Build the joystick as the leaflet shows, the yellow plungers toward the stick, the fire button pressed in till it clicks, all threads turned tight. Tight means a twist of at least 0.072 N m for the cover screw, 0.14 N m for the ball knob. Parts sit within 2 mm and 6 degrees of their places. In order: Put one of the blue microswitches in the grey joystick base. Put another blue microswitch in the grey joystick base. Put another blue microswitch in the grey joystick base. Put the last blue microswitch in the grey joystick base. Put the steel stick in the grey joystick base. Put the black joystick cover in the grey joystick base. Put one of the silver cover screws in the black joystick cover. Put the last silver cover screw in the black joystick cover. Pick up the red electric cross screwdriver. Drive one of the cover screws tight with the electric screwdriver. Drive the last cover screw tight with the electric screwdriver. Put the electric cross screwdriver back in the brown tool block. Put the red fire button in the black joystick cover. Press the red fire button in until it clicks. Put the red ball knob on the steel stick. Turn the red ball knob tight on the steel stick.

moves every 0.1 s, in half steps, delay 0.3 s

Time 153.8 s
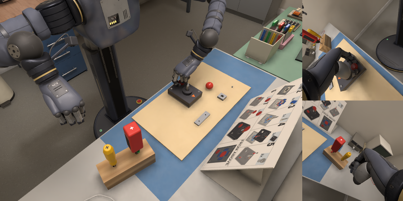C550 R445619335500600500571500429000t521544580i517547624m507543574r490540567l478539560e351591367 L526670419500600501587500550019t515471624i524438626m506436625r490457556l478458552e570612503

L500484500500502500500t500503500i500496500
L498486500t500501500i499496500r500501502l500502504
L498490500r500501506l500501503
L500496500r500501505l501503504
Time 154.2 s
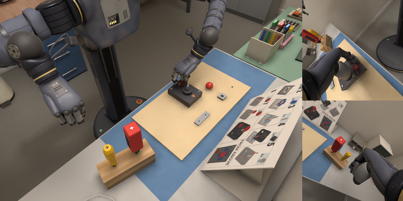C550 R445619335500600500571500429000t521544580i517547624m507543574r490540567l478539560e351591367 L526668418500600501586500551025t515474624i524435626m506433625r490459556l478458552e570612503

Ll501502503
Lr500500502l501501503
Lt500495500i500505500m500503501r500500505l500500504
Li500506500m500504501r500500504
